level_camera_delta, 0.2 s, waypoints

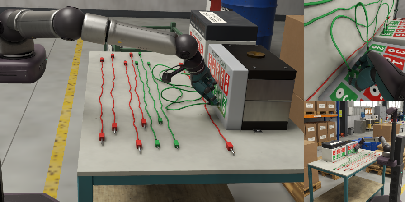R 228 518 1384, 66 73 -17, -13 34 93, 13, tips 15 27 124, 15 66 125, 7 43 70, -10 41 61, -22 40 56. Base. Camera 574, 2 36 93, 100 -5 0

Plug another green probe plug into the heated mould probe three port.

R450450500502516495501t500500500i500501500m500500504r500500504l501500503 B500500500
